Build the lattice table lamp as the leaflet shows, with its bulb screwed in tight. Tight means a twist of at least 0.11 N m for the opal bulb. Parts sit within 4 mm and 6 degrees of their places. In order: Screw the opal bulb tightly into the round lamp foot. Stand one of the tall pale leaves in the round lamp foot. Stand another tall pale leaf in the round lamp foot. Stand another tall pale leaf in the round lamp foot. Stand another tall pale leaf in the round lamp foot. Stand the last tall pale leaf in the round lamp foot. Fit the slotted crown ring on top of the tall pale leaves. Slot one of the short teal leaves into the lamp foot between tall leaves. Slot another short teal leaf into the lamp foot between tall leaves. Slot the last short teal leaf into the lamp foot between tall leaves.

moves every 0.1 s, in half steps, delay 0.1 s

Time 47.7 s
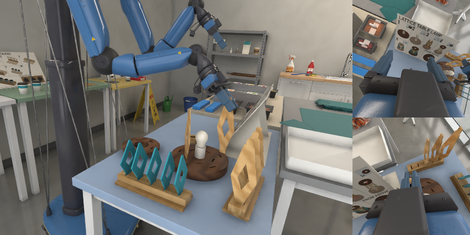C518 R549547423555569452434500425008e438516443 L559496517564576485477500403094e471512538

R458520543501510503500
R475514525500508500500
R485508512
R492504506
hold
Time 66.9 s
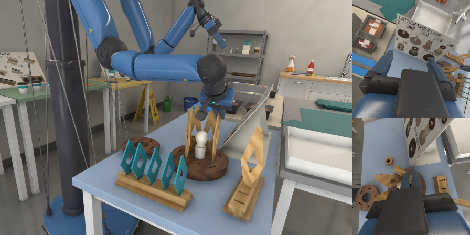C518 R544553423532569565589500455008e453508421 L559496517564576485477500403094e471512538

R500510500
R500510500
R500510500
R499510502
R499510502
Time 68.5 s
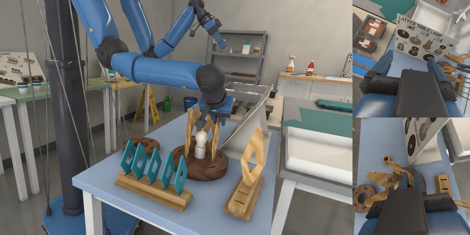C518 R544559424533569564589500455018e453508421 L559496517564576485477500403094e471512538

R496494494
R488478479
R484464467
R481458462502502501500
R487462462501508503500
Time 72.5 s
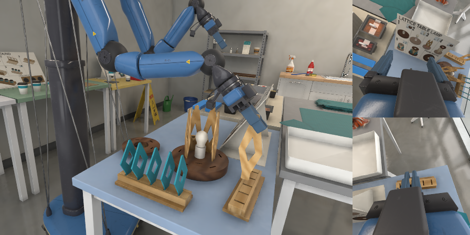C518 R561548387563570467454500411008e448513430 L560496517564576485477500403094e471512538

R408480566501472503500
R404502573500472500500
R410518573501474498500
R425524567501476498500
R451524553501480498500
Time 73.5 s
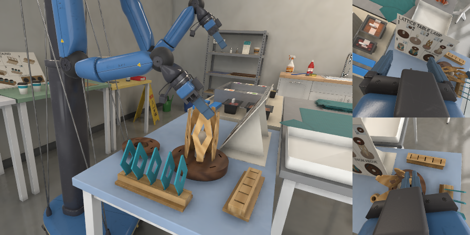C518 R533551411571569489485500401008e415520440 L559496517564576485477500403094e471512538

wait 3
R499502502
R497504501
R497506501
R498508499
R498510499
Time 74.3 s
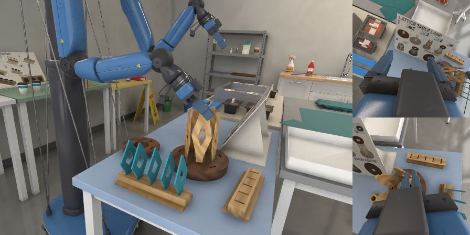C518 R533552411571569489485500401008e415520440 L559496517564576485477500403094e471512538

R498512499
R500512500
R500510500
R500510500
R499510502
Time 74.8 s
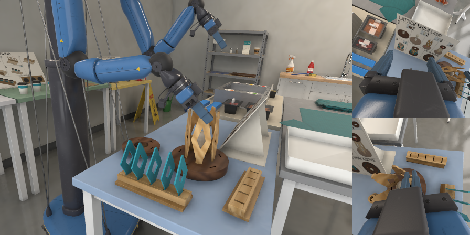C518 R533555411571569489485500401008e415520441 L559496517564576485477500403094e471512538

R499512502
R498512499
R498510499
R500508500
R500506500
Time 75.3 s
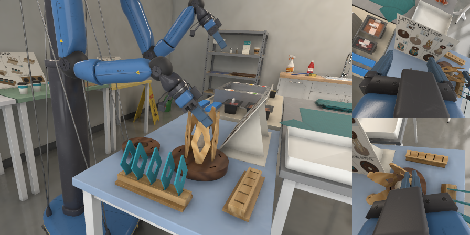C518 R533558411571569489485500401008e414520441 L559496517564576485477500403094e471512538

hold
hold
R500500500500500500510
hold
hold
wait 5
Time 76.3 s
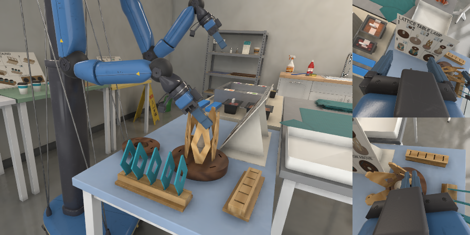C518 R533559411571570489485500401018e414520441 L559496517564576485477500403094e471512538

R496496501
R480480504
R465466505
R463462504
R463466504499496502500
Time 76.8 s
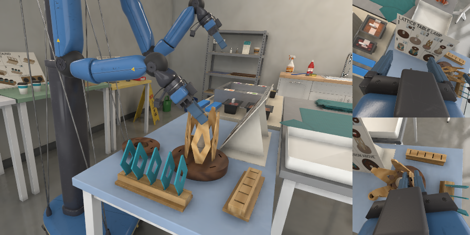C518 R527553412571569489485500401018e409520442 L559496517564576485477500403094e471512538

R456470500500484506500
R445476494501468509500
R439490499500448513500
R438508509497432516540
R442534523495422515540
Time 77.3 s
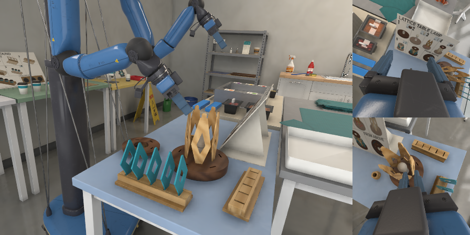C518 R512549413563576514522499403018e407520445 L559496517564576485477500403094e471512538

R446560537495416515540
R446580547494422513540
R440592554495434509532
R433594554498452506500
R430588550499466502500
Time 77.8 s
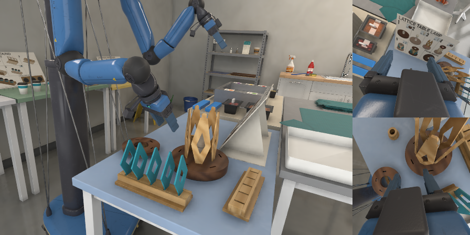C518 R496571425536582544577500436065e408520445 L560496517564576485477500403094e471512538

R434578545500476500500
R441566537500482500500
R458548526497484501500
R475530517497486501500
R489516509499490502500
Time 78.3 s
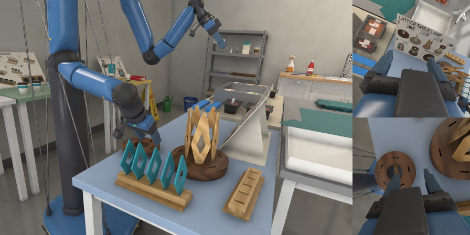C518 R482586435527583549587500451065e402519449 L559496517564576485477500403094e471512538

R494508504
R497502501500498500500
hold
hold
hold
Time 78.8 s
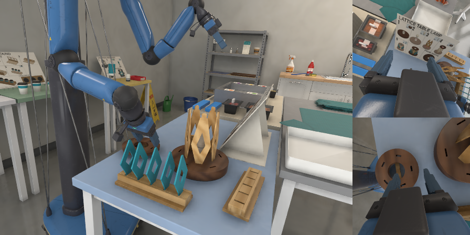C518 R481588435526583550589500454065e402519449 L559496517564576485477500403094e471512538

R506514508
R509530516498500499500
R510536520
R509534522
R508530520
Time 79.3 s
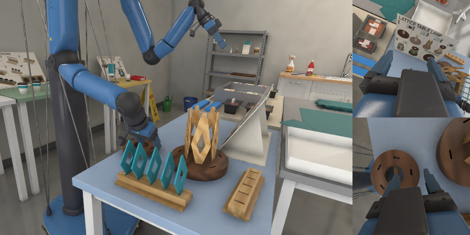C518 R484595439526583549589500454065e403519447 L559496517564576485477500403094e471512538

R508524515501500498460
R506514508501500498460
R501504503500500500460
hold
R498498499500500500460
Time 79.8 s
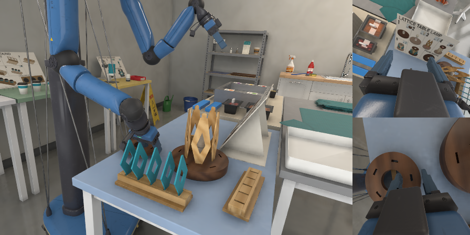C518 R485598441526583549589500454046e404519446 L559496517564576485477500403094e471512538

R500500500500500500490
R500494500500500500490
R500470500500500500490
R503442499
R516412495
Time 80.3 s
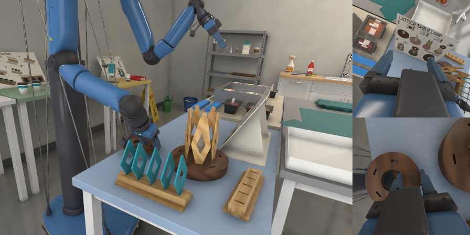C518 R485592441526583549589499454046e402519447 L560496517564576485477500403094e471512538

R527394494
R541390491503500499500
R551392487
R560394484504498499500
R566398486
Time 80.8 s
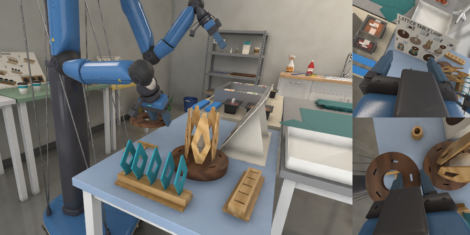C518 R497563438527582550589499454046e409520443 L559496517564576485477500403094e471512538

R571402484502498501500
R575410483
R584428476
R594450466500498500500
R601478456
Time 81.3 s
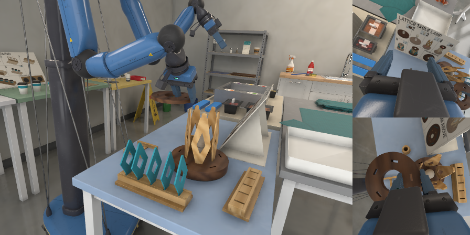C518 R519541432526582551589500455046e434517432 L559496517564576485477500403094e471512538

R603500450497500501500
R589512454
R572514463
R544516477
R519514487
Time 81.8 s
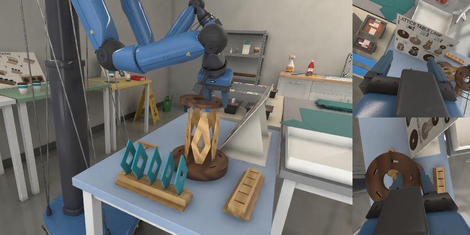C518 R541544421525583551590500456046e454509423 L560496517564576485477500403094e471512538

R506510494
R503506497
hold
hold
hold
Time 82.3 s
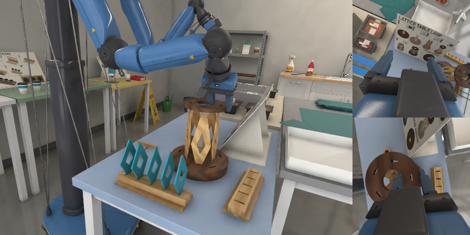C518 R542545420525583550589500455046e455508423 L559496517564576485477500403094e471512538

hold
hold
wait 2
R498502499
R498506499
R498508499
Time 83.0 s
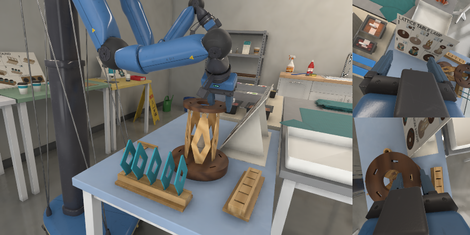C518 R542546420525583550589500455046e454508423 L559496517564576485477500403094e471512538

R498510499
R498510499
R499510502
R499510502
R500510500
